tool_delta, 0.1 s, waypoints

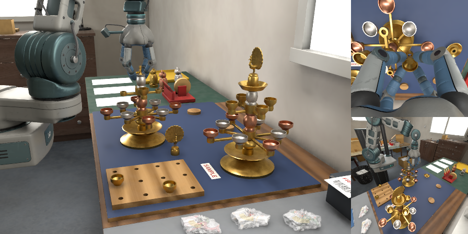R -124 233 1099, 0 100 0, 49 0 87, 26, tips 0 -21 157, 23 0 157, 0 23 157, -22 0 158. Base. Camera 460, 0 33 94, 100 0 0

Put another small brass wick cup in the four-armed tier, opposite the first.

R499499519500500500485t500508497i489500495m500488495r513500494 B500500499
